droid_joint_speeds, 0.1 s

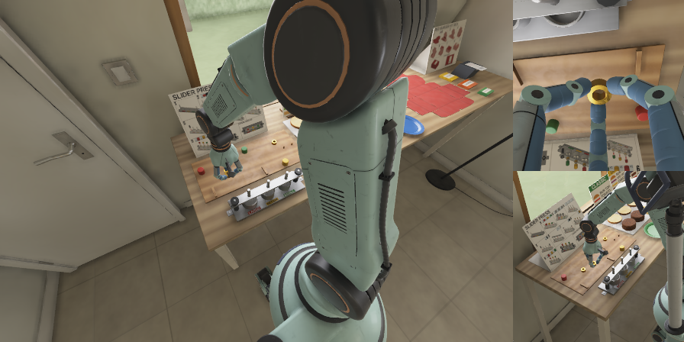R joints -11 14 115 -2 43 -39, 408 82 135, 0 0 -100, 62 78 0, 20, tips 0 -17 146, 16 9 146, -16 9 146. Torso joints 289. Base. Head -30 55. Camera 34 174 670, 50 -29 -82, -50 -87 0

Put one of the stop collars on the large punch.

[0.12, -0.53, 0.60, 0.08, -0.08, -0.41, 0.96, 0.000, 0.000, 0.000, 0.000, 0.000, 0.000, 0.000, 0.000, 0.000, 0.000, 0.000, 0.000, 0.00, 0.00, 0.00]
